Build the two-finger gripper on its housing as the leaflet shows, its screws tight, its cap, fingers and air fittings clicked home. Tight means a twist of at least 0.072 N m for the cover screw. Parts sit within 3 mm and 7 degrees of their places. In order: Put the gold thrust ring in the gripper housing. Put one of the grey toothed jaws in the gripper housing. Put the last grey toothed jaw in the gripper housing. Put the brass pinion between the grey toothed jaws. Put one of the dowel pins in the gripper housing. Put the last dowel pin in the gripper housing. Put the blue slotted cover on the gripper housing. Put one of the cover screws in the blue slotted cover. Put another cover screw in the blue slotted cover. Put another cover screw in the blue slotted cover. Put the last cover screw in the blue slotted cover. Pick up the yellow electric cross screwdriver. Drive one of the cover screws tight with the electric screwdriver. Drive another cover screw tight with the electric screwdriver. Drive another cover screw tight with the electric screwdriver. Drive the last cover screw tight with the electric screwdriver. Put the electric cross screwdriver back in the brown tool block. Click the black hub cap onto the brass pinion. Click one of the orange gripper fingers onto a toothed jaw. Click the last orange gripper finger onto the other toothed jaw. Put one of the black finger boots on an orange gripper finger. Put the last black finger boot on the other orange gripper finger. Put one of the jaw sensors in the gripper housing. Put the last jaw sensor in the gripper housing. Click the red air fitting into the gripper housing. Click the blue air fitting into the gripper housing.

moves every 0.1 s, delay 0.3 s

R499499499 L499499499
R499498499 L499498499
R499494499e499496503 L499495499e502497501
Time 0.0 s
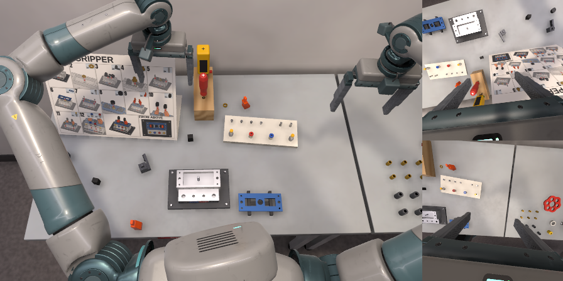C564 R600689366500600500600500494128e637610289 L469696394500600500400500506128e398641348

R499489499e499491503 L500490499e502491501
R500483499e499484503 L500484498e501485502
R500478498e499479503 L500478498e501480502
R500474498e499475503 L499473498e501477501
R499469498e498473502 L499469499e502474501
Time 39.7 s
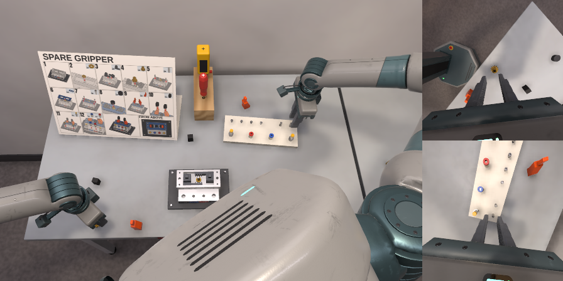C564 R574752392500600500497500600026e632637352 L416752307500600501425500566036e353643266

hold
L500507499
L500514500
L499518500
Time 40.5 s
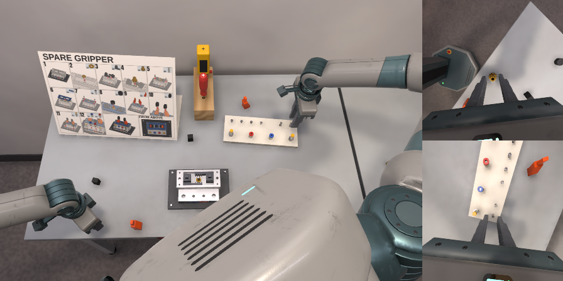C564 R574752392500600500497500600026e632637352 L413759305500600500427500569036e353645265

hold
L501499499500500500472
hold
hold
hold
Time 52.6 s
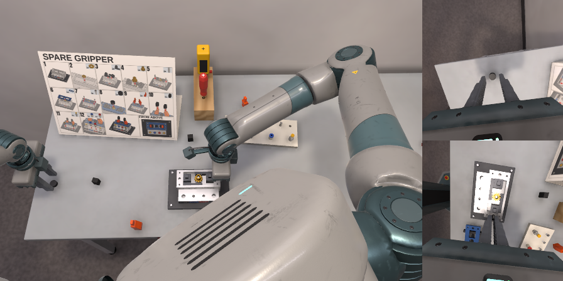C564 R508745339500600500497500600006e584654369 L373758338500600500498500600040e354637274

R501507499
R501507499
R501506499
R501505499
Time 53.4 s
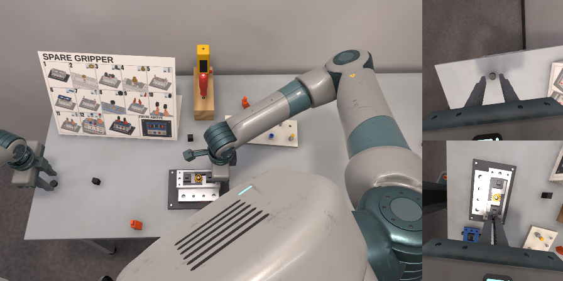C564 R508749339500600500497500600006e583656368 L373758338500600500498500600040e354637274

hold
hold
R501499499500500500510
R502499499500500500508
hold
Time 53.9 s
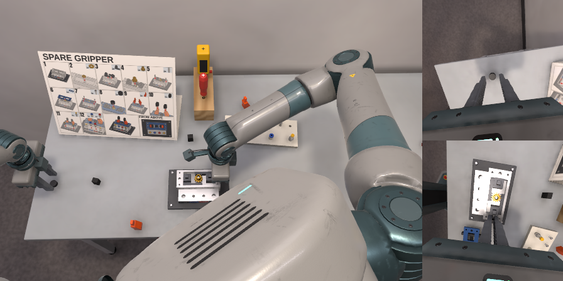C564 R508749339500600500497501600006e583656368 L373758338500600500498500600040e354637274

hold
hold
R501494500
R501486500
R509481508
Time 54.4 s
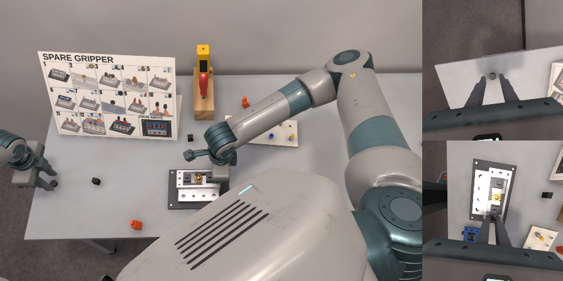C564 R508749339500600499497501600014e583656368 L373758338500600500498500600040e354637274

R522482518
R535488531
R544495539
R548501543
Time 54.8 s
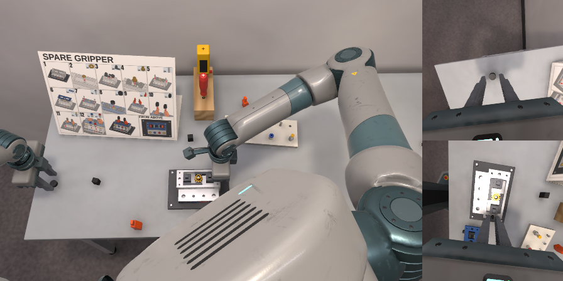C564 R508746340500600500497500600014e584654369 L373758338500600500498500600040e354637274

R549505545e548481488
R548506545e542483487
R548508545501500500505e537484487
R547508545
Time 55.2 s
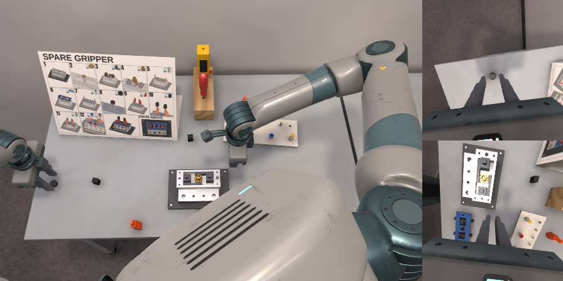C564 R521743352500600499497501600014e600647367 L373758338500600500498500600040e354637274

R547509545
R547510544
R547510543
R544510540
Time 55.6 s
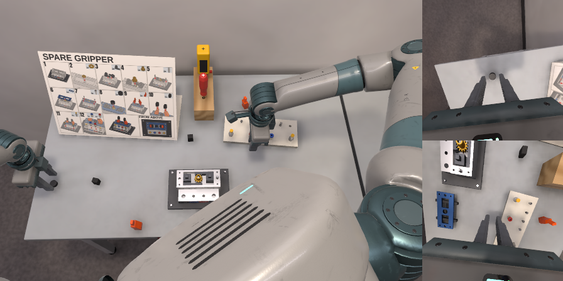C564 R538746368500600500497500600019e614642363 L373758338500600500498500600040e354637274

R539508535501500500507
R532507529e507497496
R525505524
R517503516
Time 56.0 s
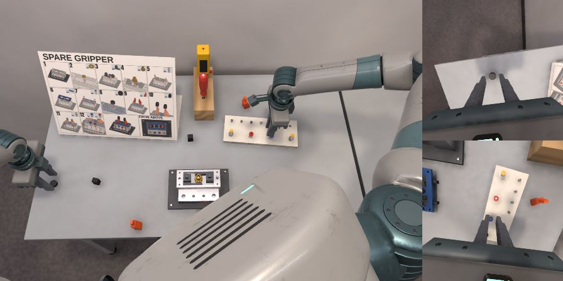C564 R553750383500600499497501600019e623639358 L373758338500600500498500600040e354637274

hold
hold
hold
hold
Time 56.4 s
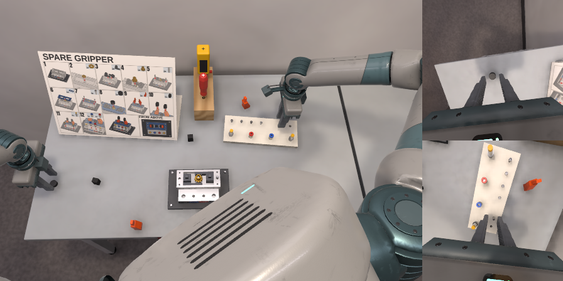C564 R562752392500600500497500600026e626639356 L373758338500600500498500600040e354637274

hold
hold
R499500499
hold
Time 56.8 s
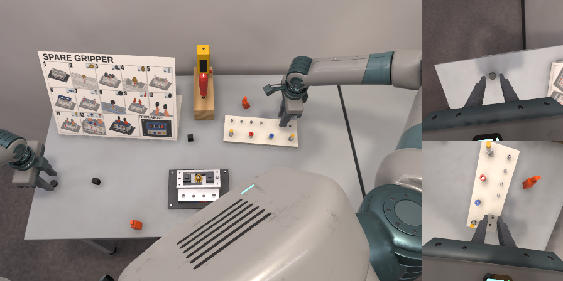C564 R564752393500600500497500600026e626639356 L373758338500600500498500600040e354637274

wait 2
R500506498
R500512498
R500515499
R500513500
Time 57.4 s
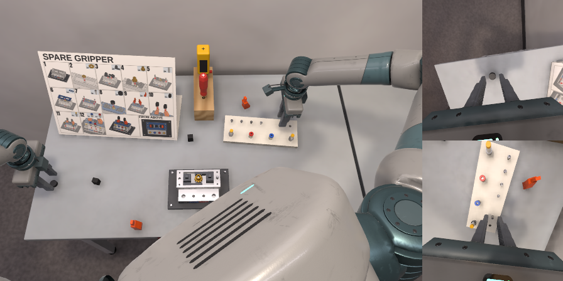C564 R563752393500600500497500600026e625639356 L373758338500600500498500600040e354637274

R500508500
hold
hold
hold
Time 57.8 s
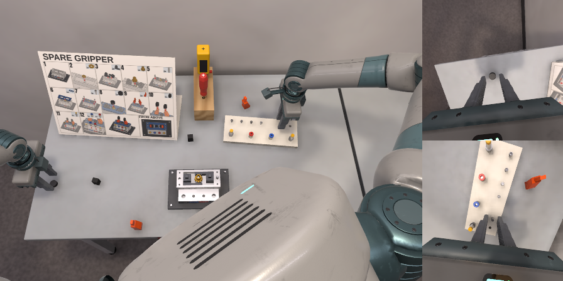C564 R563756393500600500497500600026e624641357 L373758338500600500498500600040e354637274

R500499499500500500474
hold
hold
hold
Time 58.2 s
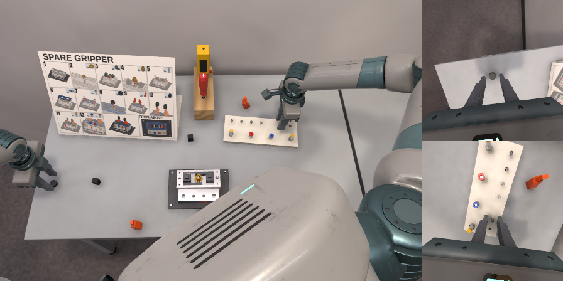C564 R563758393500600500497500600026e624642357 L373758338500600500498500600040e354637274

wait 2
R501489499
R499479498
R489469492
R477466484e496487506
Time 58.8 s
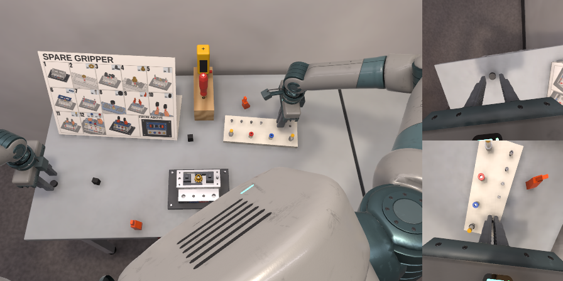C564 R563758393500600500497500600006e624642357 L373758338500600500498500600040e354637274

R463466476e488488511
R454470470e481493514
R449475467e476497516
R447479466e470500518
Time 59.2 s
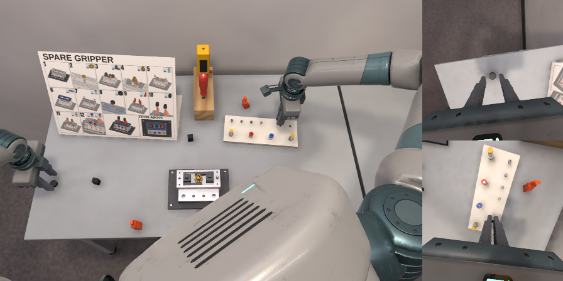C564 R560750391500600500497500600006e625638357 L373758338500600500498500600040e354637274

R447482466e466501519
R447484465e460502520
R446486465
R446487465
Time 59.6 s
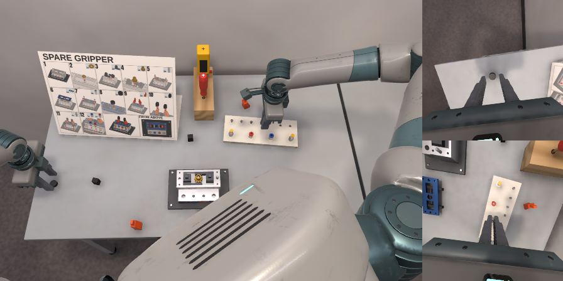C564 R543740381500600501497499600006e618636362 L373758338500600500498500600040e354637274

R446489465
R446490464
R445492465
R445494464e441508512
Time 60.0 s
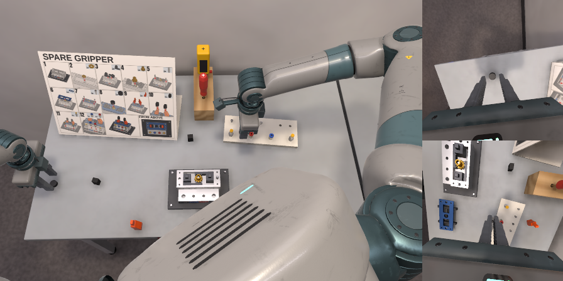C564 R527736371500600500497500600006e604637368 L373758338500600500498500600040e354637274

R446497465
R446500465
R447504465
R449509466
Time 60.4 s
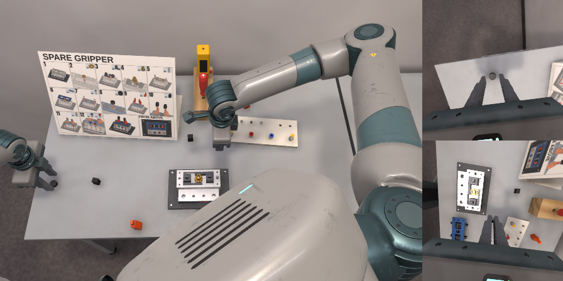C564 R506733357500600500497500600006e585641373 L373758338500600500498500600040e354637274

R456515471
R465520476
R477523484
R487523490
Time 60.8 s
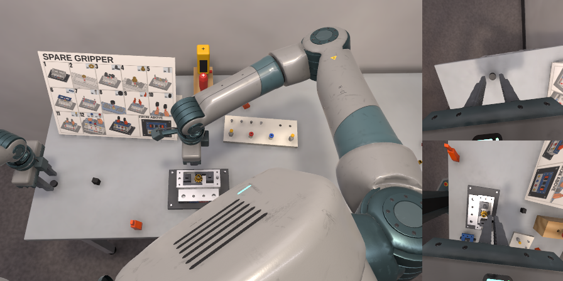C564 R487734345501600500497500600006e564646374 L373758338500600500498500600040e354637274

R495516496e492509496
hold
hold
hold
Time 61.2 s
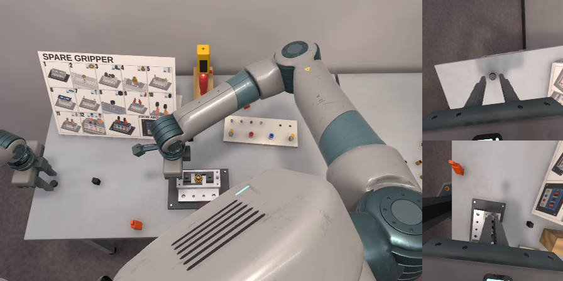C564 R476741339501600500497500600006e552653371 L373758338500600500498500600040e354637274

R501499499
hold
hold
R502499500
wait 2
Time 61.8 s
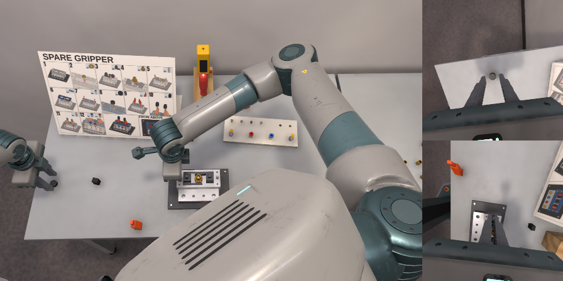C564 R476744338500600500497500600006e551654370 L373758338500600500498500600040e354637274

R502500499
R502502499
R502504499
R501505499
R501506499
R501506499
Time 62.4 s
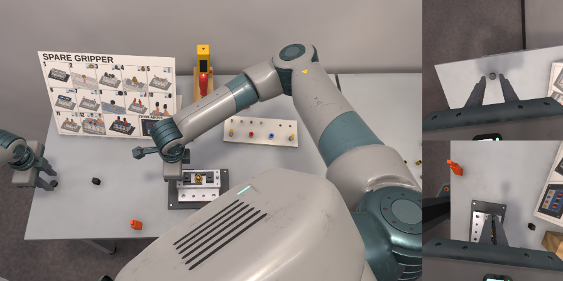C564 R476744338500600500497500600006e551654370 L373758338500600500498500600040e354637274

R501506499
R501506499
R501506499
R502507500
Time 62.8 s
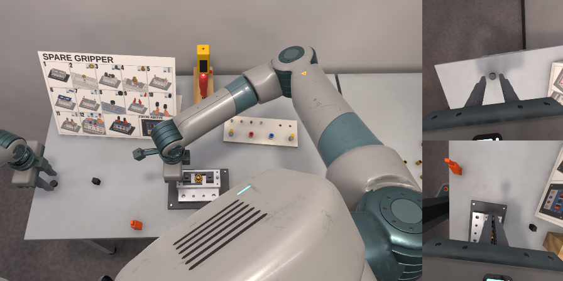C564 R476746338500600500497500600006e551655370 L373758338500600500498500600040e354637274

R501506500
R501505500
R501499499
hold
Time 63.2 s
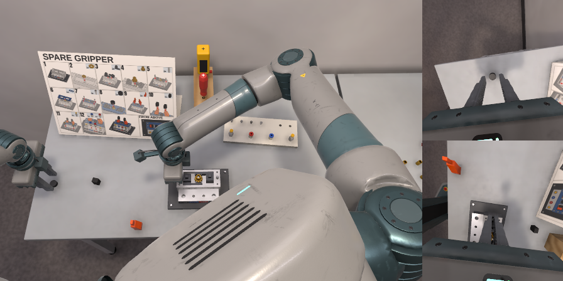C564 R476749338500600500497500600006e551657369 L373758338500600500498500600040e354637274

hold
hold
hold
hold
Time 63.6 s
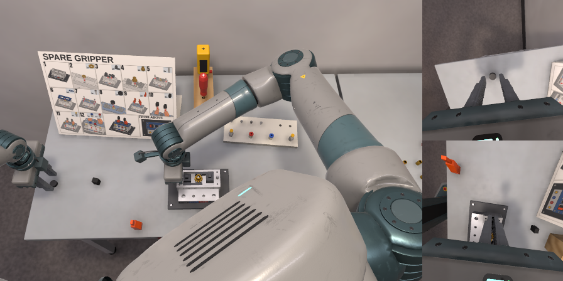C564 R476749338500600500497500600006e551657369 L373758338500600500498500600040e354637274

R501499500500500500510
R501499500500501500508
hold
hold
hold
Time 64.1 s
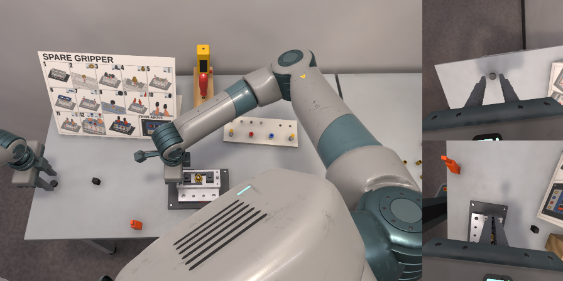C564 R476749338500600500497500600006e551657369 L373758338500600500498500600040e354637274

R502493499
R503485499
R512475497
R524471493
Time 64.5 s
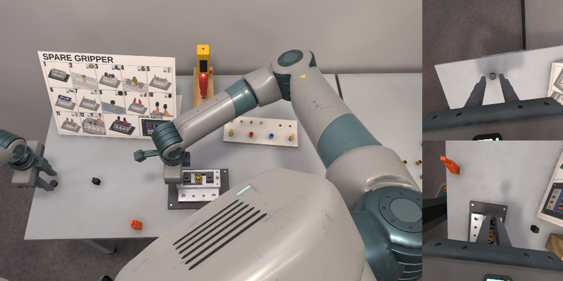C564 R476749338500600500498500600014e551657369 L373758338500600500498500600040e354637274

R540475489
R552483486500500500506
R561493484
R563499483500500500509e553498499
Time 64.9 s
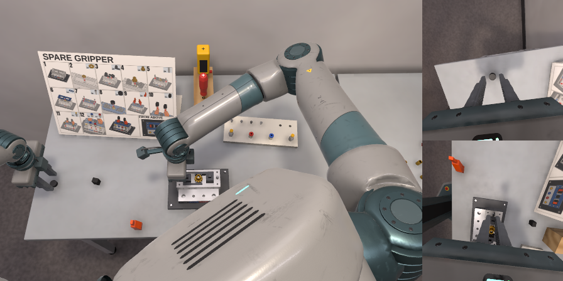C564 R480741337500600500498500600014e554653371 L373758338500600500498500600040e354637274

R563504483e554500496
R562507484499501500510e554501492
R562511484
R562514484500501499510
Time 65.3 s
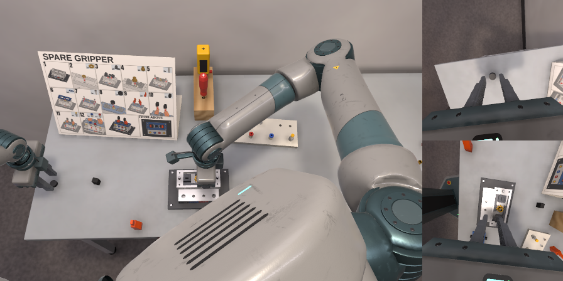C564 R501738332499600501498499600029e571652372 L373758338500600500498500600040e354637274

R560518484
R557521485500500499509
R550524487
R541525489500501500518
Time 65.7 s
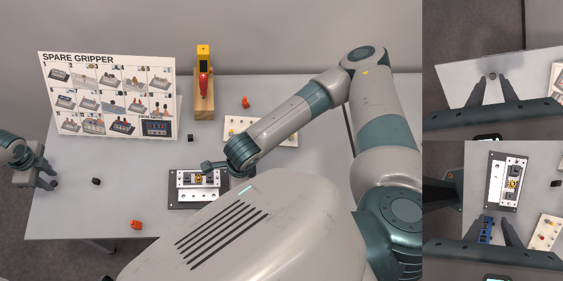C564 R522742327500600500499500600049e591653368 L373758338500600500498500600040e354637274

R529525492
R519524494e515507490
R509516497500500500500
R504509498
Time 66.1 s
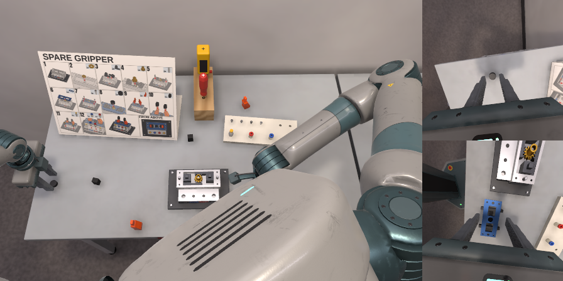C564 R538751323500600500500500600076e608656361 L373758338500600500498500600040e354637274

hold
hold
R501499499
hold
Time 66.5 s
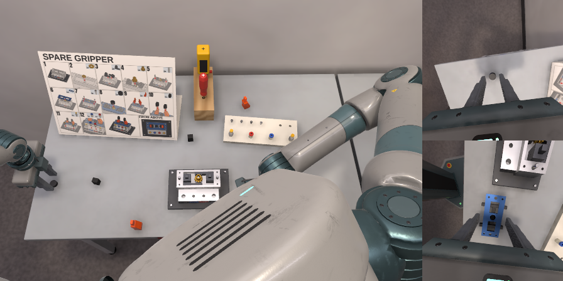C564 R541756322500600500500500600076e612658358 L373758338500600500498500600040e354637274

R501504500
R501509500
R500512499
R500510499
R500506499
R501503499
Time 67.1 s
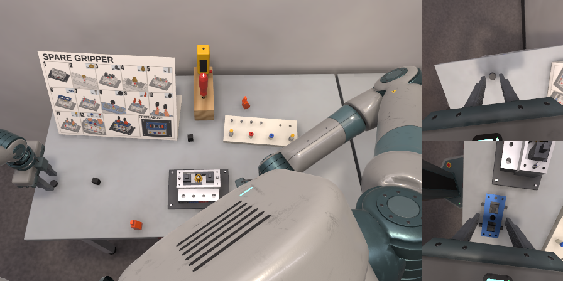C564 R542757322500600500500500600076e612659358 L373758338500600500498500600040e354637274

hold
hold
hold
R500499499500500500473
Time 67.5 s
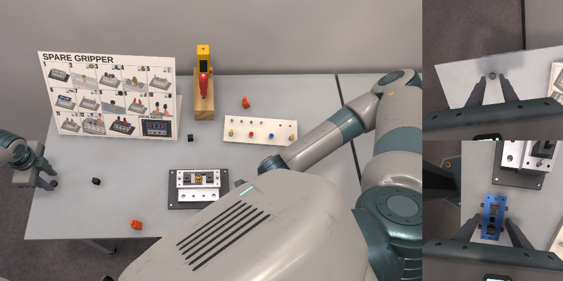C564 R541761322500600500500500600076e611660357 L373758338500600500498500600040e354637274

hold
hold
hold
hold
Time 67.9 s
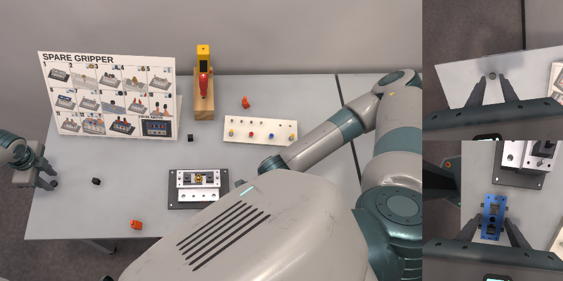C564 R542761322500600500500500600057e612661357 L373758338500600500498500600040e354637274

hold
R499485500500500500490
R495471501
R485457505
R473453509500499500500e475477521
R460457513e460478526
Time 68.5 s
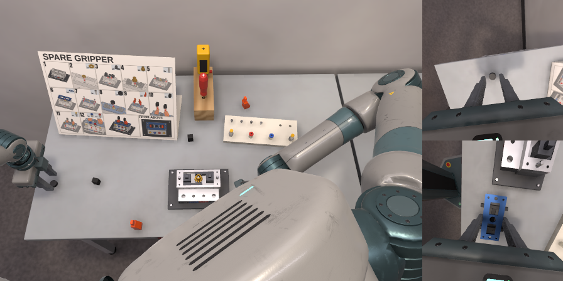C564 R541760322500600500500500600057e611660357 L373758338500600500498500600040e354637274

R449464516e449481527
R443474518e443486524
R439482519500499500500e442489521
R439490520
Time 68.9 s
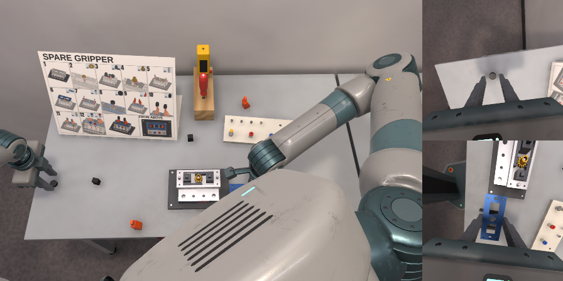C564 R533745325500600500499500600057e605653363 L373758338500600500498500600040e354637274

R440497520
R445504518
R453509516
R465514512
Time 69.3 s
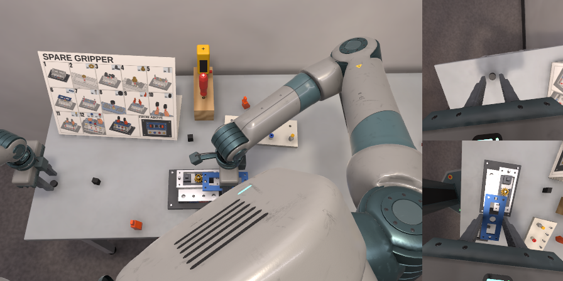C564 R513738332501600500498500600057e585649371 L373758338500600500498500600040e354637274

R477517508501499501500
R489513503
hold
hold
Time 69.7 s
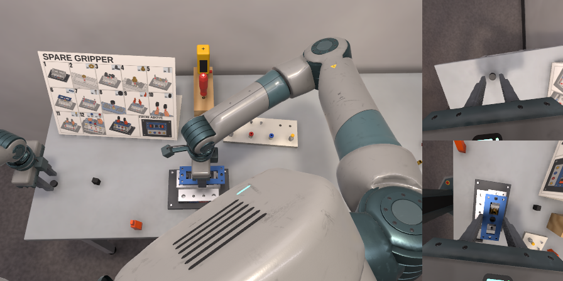C564 R494741338501600500498500600057e569651372 L373758338500600500498500600040e354637274

hold
R501500499
R501502500
R501503500
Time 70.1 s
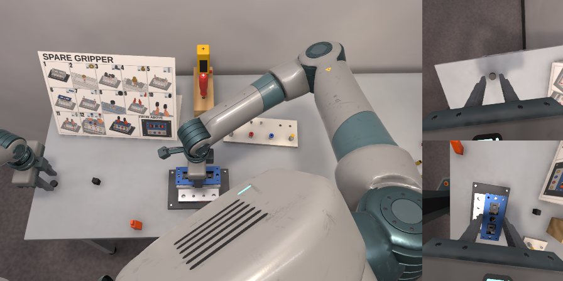C564 R492744339500600500497500600057e567653371 L373758338500600500498500600040e354637274

R502504500
R502505499
R502506499
R501506499
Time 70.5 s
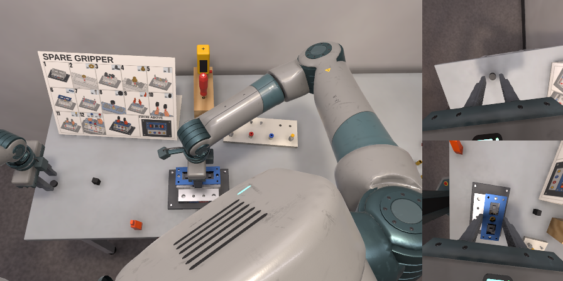C564 R492745339500600500497500600057e567654371 L373758338500600500498500600040e354637274

R501506499
R501506499
R501506499
R501506499
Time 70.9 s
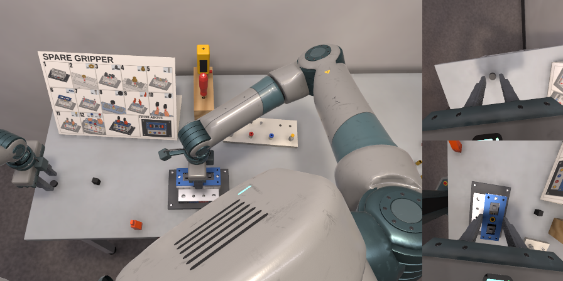C564 R492747339500600500497500600057e567655371 L373758338500600500498500600040e354637274

R501505499
R501503499
R501499499
hold
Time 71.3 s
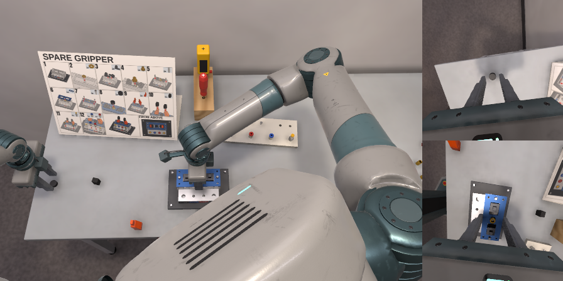C564 R492750339500600500497500600057e567656370 L373758338500600500498500600040e354637274

hold
hold
hold
hold
hold
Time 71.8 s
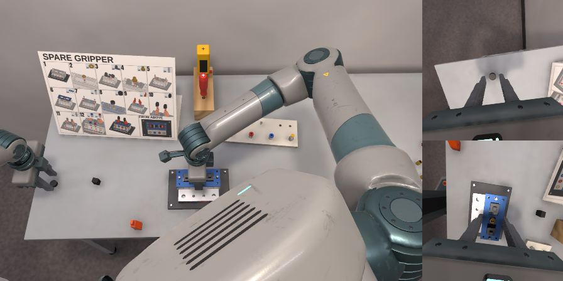C564 R492750339500600500497500600057e567657370 L373758338500600500498500600040e354637274

R501499500500500500510
R501499500500500500507
hold
hold
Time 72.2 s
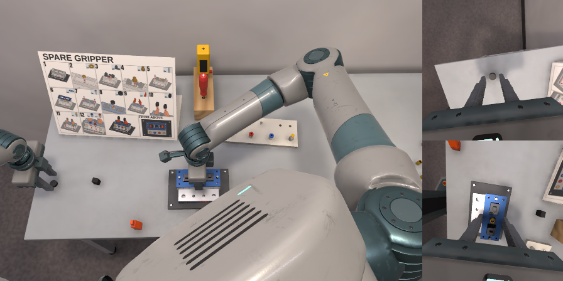C564 R492750339500600500497500600057e567657370 L373758338500600500498500600040e354637274

R501497499
R501493499
R504484503500502500500
R509475511500504500500
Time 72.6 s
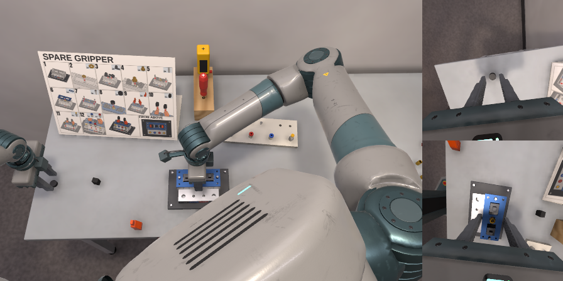C564 R492750339500600500497500600064e567657370 L373758338500600500498500600040e354637274

R518471523500506500500
R527476536500508500500
R533485546500509500500
R536494551500510500500
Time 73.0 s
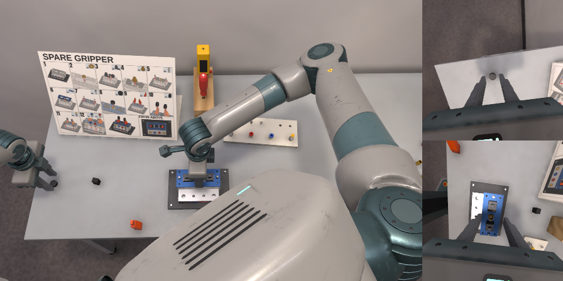C564 R493744341500600500500500600064e568654371 L373758338500600500498500600040e354637274

R537500553500510500490e541485497
R537504553500510500500
R537508552500510500493
R537511552500508500500
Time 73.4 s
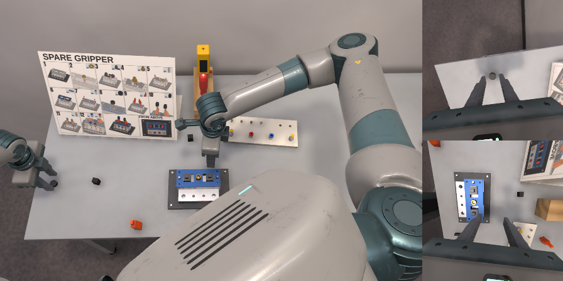C564 R504739357500600500511500599062e582647372 L373758338500600500498500600040e354637274

R536514551501506500493
R536517550
R532519545501502500494
R529520540e507503497
